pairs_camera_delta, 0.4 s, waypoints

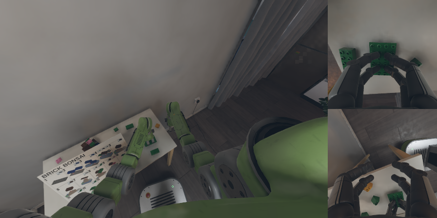R 56 145 938, -1 60 80, 19 79 -59, 44, tips 18 -30 147, 18 30 146, -18 30 147, -18 -30 147. L -113 240 909, 0 60 80, -43 -72 54, 9, tips 18 11 146, 18 -14 147, -18 -13 147, -18 12 147. Base. Camera 912, 0 -59 -81

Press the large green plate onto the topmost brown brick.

R: position x=+0 y=+0 z=+0 rotation rx=+0.0 ry=+0.1 rz=+0.0 grip=-1 thumb thumb_x=+0 thumb_y=-1 thumb_z=+0 index index_x=+0 index_y=+0 index_z=+0 middle middle_x=+0 middle_y=+0 middle_z=+0 ring ring_x=+0 ring_y=+0 ring_z=+0 | L: position x=-51 y=-77 z=-47 rotation rx=-0.3 ry=-3.0 rz=-4.2 grip=-9 thumb thumb_x=+1 thumb_y=-20 thumb_z=-11 index index_x=+0 index_y=+32 index_z=-19 middle middle_x=+0 middle_y=+30 middle_z=-18 ring ring_x=+0 ring_y=-30 ring_z=-18 | base forward=+0 left=+0 turn_left=+0.0
